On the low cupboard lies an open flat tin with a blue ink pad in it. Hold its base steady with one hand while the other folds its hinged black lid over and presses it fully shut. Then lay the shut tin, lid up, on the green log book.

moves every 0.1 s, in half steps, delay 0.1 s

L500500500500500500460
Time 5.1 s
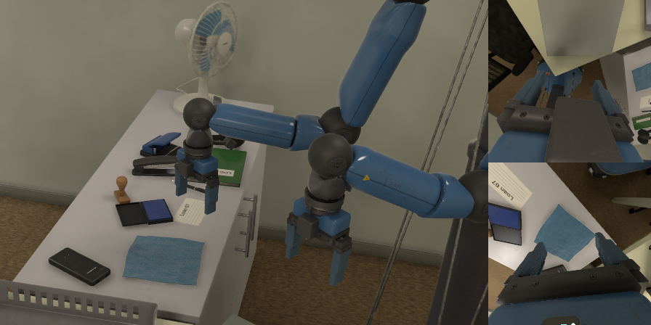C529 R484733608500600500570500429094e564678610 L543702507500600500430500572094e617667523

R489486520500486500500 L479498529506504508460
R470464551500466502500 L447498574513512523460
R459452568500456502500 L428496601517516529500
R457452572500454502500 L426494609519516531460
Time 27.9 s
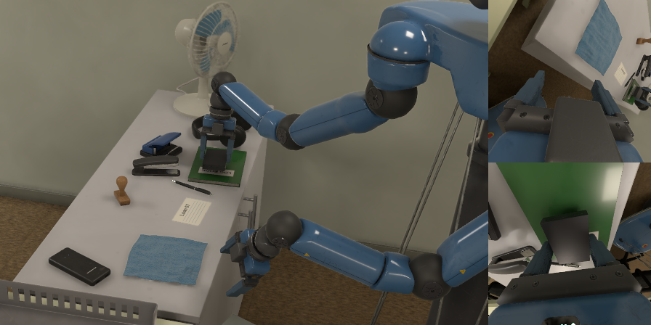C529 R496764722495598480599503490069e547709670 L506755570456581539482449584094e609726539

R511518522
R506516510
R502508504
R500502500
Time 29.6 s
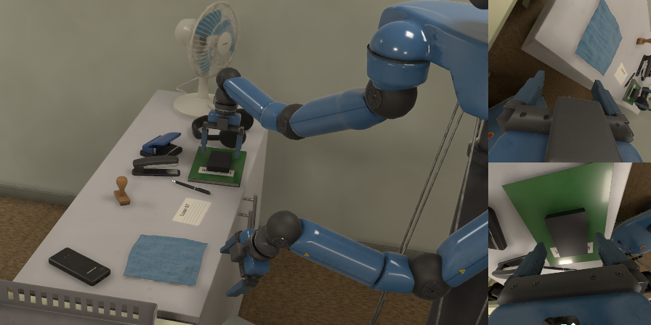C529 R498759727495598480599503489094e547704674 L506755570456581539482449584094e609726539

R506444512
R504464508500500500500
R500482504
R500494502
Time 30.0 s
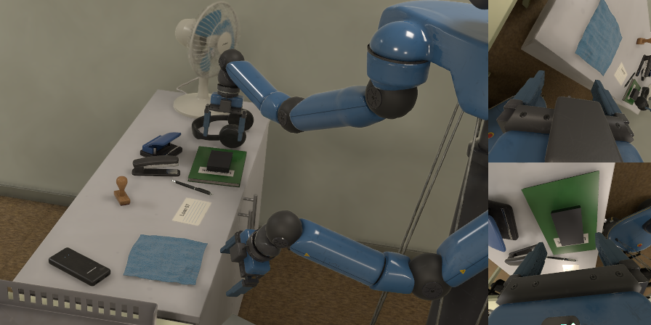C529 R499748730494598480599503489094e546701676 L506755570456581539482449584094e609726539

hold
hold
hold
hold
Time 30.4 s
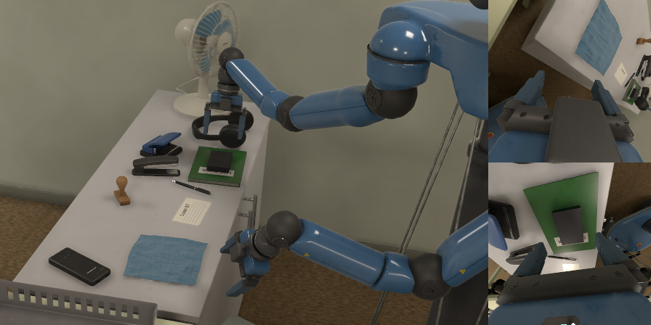C529 R499748730494598480599503489094e546701676 L506755570456581539482449584094e609726539

hold
hold
hold
hold
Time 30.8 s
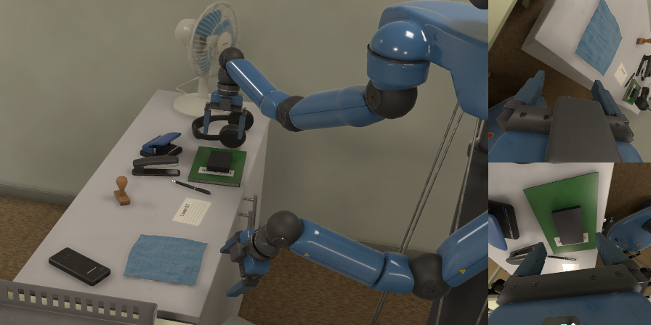C529 R499748730495598480599503489094e546701676 L506755570456581539482449584094e609726539

hold
hold
hold
hold
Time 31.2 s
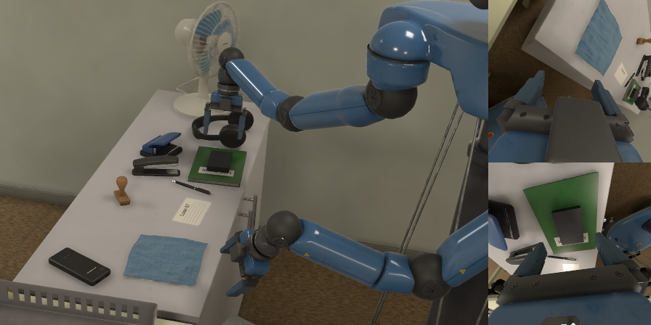C529 R499748730495598480599503489094e546701676 L506755570456581539482449584094e609726539

done
